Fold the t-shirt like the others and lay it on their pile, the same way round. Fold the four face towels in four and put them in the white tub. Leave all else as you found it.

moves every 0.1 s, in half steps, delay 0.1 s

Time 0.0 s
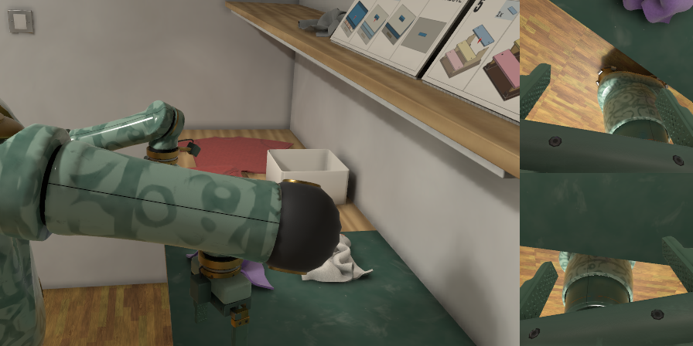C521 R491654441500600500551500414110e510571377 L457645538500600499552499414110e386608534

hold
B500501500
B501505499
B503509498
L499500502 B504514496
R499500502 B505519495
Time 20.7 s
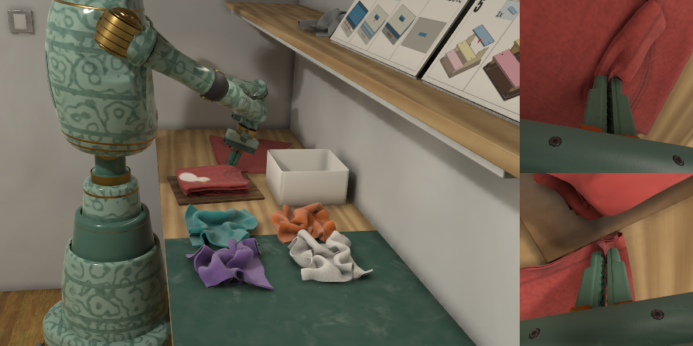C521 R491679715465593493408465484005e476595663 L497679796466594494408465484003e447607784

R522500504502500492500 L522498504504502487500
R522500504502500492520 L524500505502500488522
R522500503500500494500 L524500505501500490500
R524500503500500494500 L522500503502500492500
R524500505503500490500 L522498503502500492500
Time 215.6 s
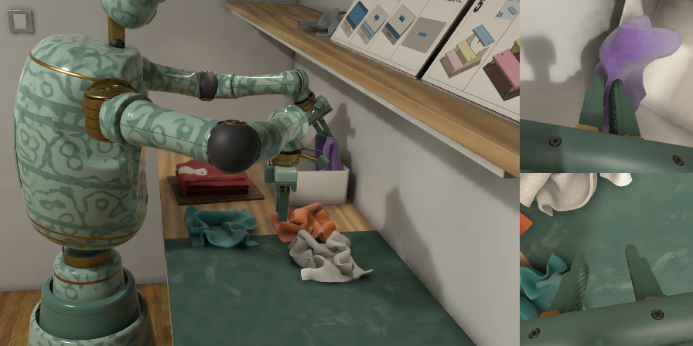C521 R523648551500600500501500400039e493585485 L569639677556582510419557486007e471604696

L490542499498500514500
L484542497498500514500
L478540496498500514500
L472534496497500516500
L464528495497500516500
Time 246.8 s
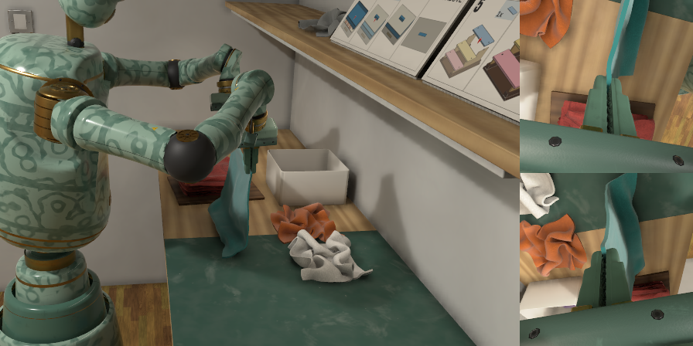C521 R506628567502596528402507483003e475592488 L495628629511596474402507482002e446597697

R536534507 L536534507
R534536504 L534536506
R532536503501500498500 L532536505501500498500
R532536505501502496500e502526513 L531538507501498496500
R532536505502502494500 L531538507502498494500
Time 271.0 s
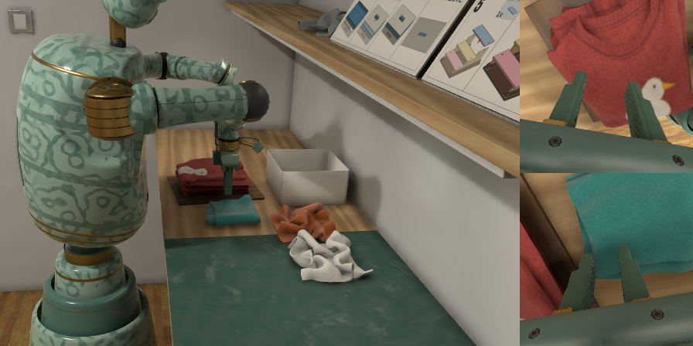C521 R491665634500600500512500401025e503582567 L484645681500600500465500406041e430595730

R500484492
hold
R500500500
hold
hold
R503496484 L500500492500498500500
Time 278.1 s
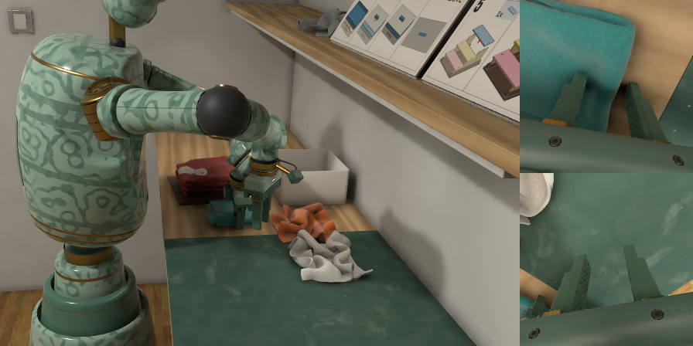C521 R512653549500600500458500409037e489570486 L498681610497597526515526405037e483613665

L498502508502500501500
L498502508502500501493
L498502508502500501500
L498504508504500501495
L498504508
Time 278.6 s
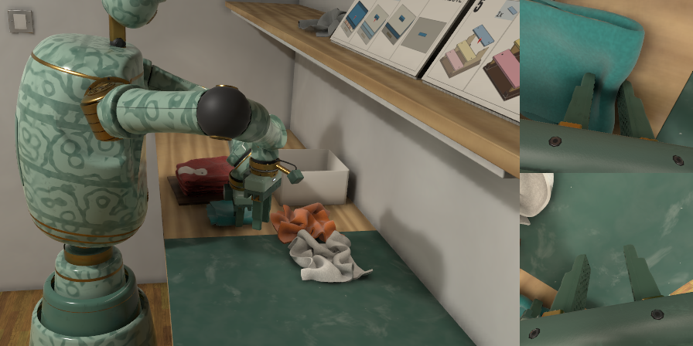C521 R512653549500600500458500409037e489570486 L498681612496596527515528405021e483612665

L498504508504500501493
L497502510506500502500
L497504510508500500493
L498504508508500500500
L498506508506498502500
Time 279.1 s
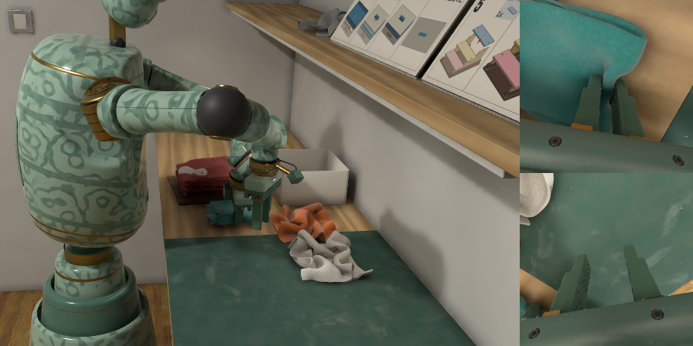C521 R512653549500600500458500409037e489570486 L498680613496595532515532407012e484610664

L498504508506498502500
L498504506504500501494
hold
L499506504500500500495
L499506504500500500495
L497504503500500500495
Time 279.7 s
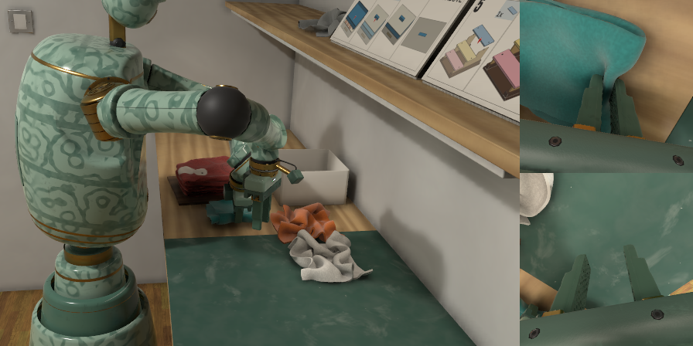C521 R512653549500600500458500409037e489570486 L498680614495594535515535408010e484610663

hold
L499506504
hold
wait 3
L498492506502500501500
L497478510
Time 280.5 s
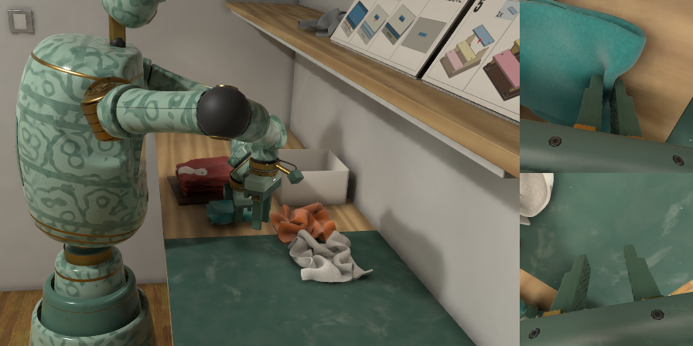C521 R512653549500600500458500409037e489570486 L498679614495593535515536408009e484609663

L496460513502502501500
L495446515
L497436518504502501500
L497432522506502502500
L501430525506508502500e505446518
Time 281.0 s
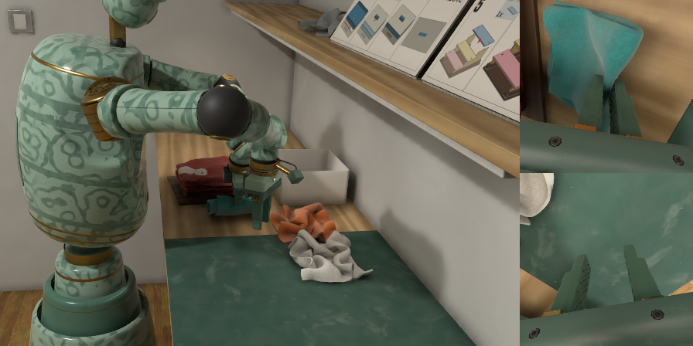C521 R512653549500600500458500409037e489570486 L497665619495593537513537408009e486596667

L505428526506514502500e502448520
L510428530508518500500e501442517
L515428532508520500500e499440518
L517432532508520500500e495446517
L520436531508520500500e493450515
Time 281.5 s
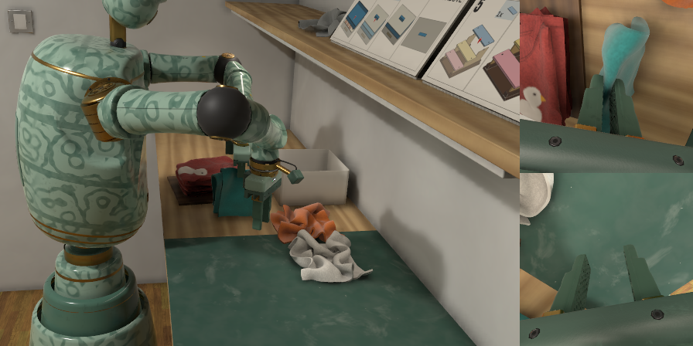C521 R512653549500600500458500409037e489570486 L500646627502591542498542410009e486582673

L519446529508520500500e494462513
L519456527509522498500e494472513
L520462523509524497500e494478513
L521462521509526497500
L520466518509528497500
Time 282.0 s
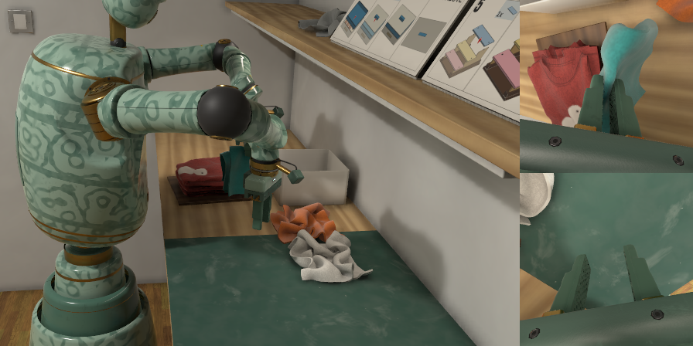C521 R512653549500600500458500409037e489570486 L506635633513587548480549415009e484574677

L520468518510528495500e492474514
L520470517510528495500e492476512
L520470517510528495500
L522472517509528497500
L523474515509528497500e491486516
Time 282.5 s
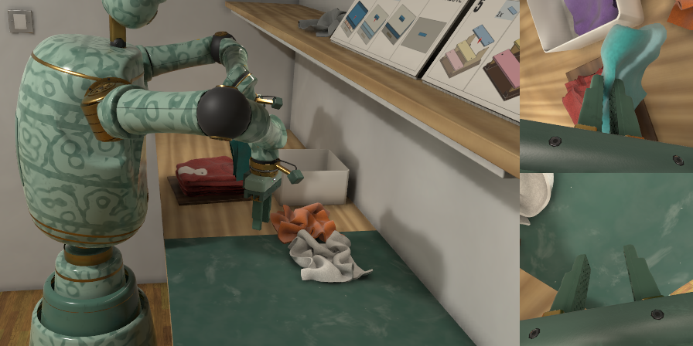C521 R512653549500600500458500409037e489570486 L512627638529582549462557427008e482570682

L522478517507526496500
L522478517508528494500
L523482520510528495500
L527482521510528495500
L527484523508526494500e487520538
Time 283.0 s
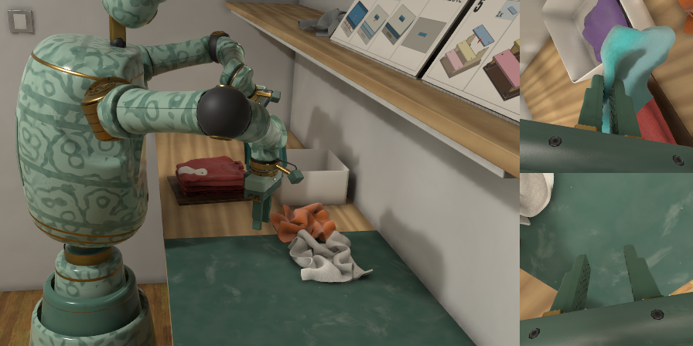C521 R512653549500600500458500409037e489570486 L518621643544577546448564444008e480572689

L528484525506528493500e484526539
L531486530506528493500
L533488535507528492500
L534488540507526490500
L535488544505528489500
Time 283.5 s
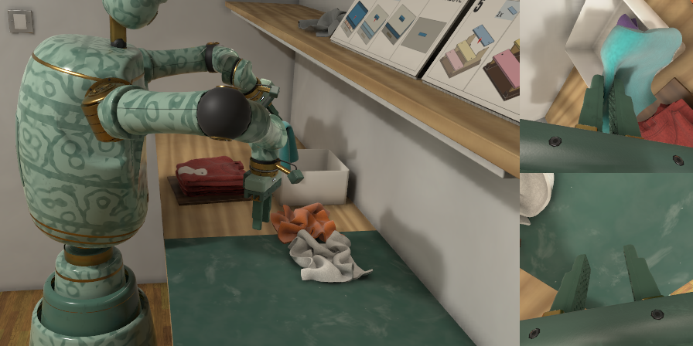C521 R512653549500600500458500409037e489571485 L527618651560571537440570462008e474584700

L538490547505528489500
L540490548507528490500e456560543
L543492544507526492500e458548535
L544494542505524491500
L548498542504522493500
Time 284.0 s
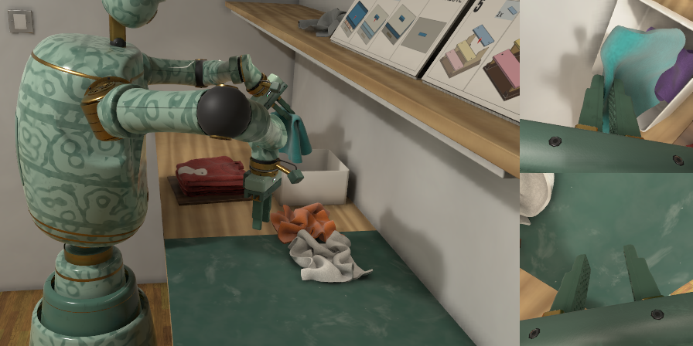C521 R512653549500600500458500409037e489570486 L538616664572565524439576479008e463597711

L552498541502518494500
L553498539501514496500
L548500533501514496500
L540500527499512496500
L530498519499508498500
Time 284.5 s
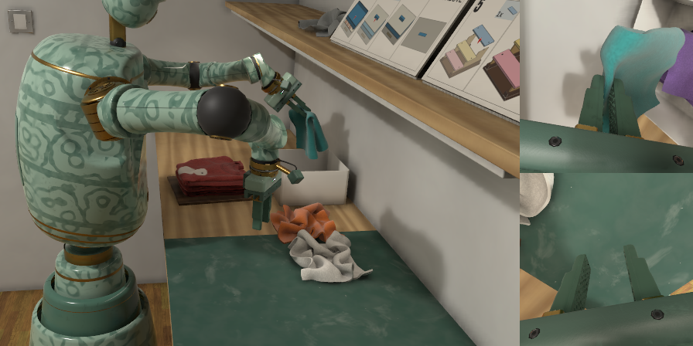C521 R512653549500600500458500409037e489570486 L551616674577562515439579488008e458599715

L516498509501504498500
hold
hold
hold
hold
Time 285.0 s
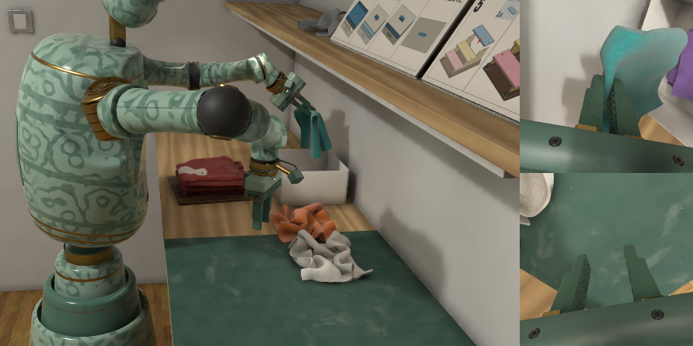C521 R512653549500600500458500409037e489570486 L553616675578561514440579489008e458599715

hold
hold
hold
hold
hold
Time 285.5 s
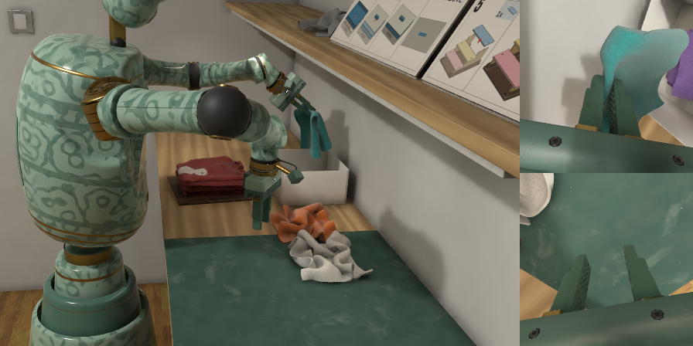C521 R512653549500600500458500409037e489570486 L553616675578561514440579489008e458599715

hold
hold
hold
hold
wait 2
L500498500500502500500
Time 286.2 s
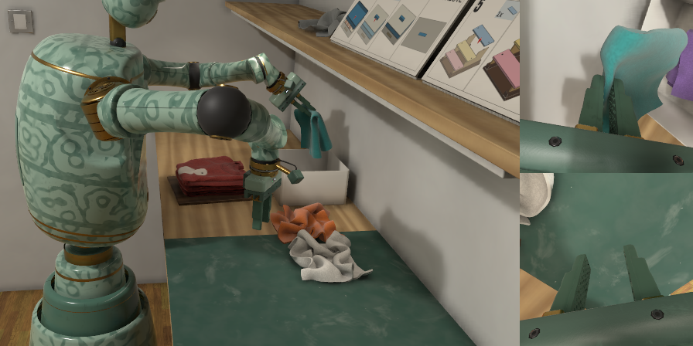C521 R512653549500600500458500409037e489570486 L553616675578561514440579489008e458599715

hold
hold
hold
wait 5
L504506501499500502500
L510514503501500504500
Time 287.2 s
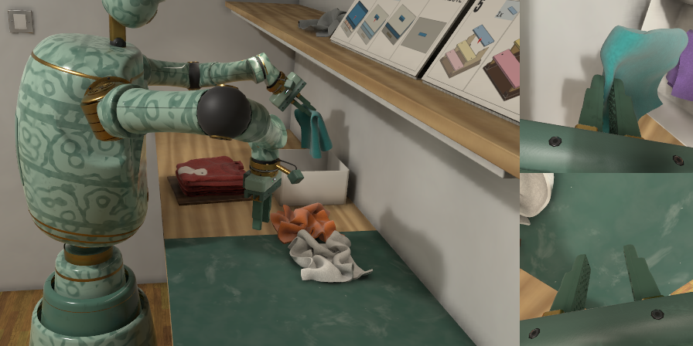C521 R512653549500600500458500409037e489570486 L554616675578561514439579489008e459599715

L516522503500502508500
L520526504499502510500
L524530505498500512500
L526532504498500514500
L528532504498502514500
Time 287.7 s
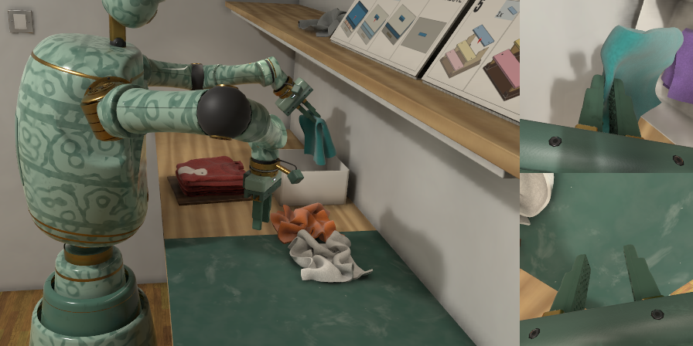C521 R512653549500600500458500409037e489570486 L559623676572568512433573488008e463600711

L532532505498502512500
L534532506498500514500
L534532506498500514500
L530530505498500514500
L525532506498500514500
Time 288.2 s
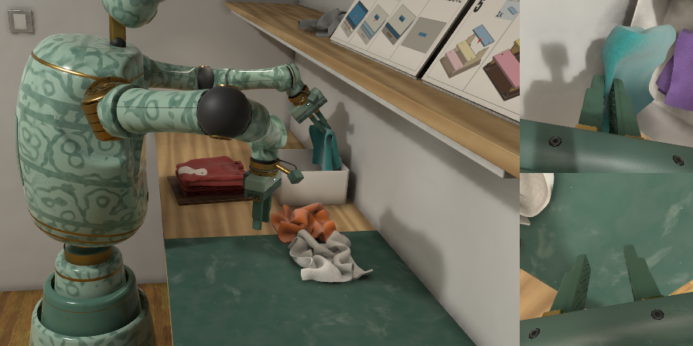C521 R512653549500600500458500409037e489570486 L568632677563577510424564487008e470601703

L516534503498500514500
L506538502498500514500
L499540502498500514500
L494542500498500514500
L482534497498498514500
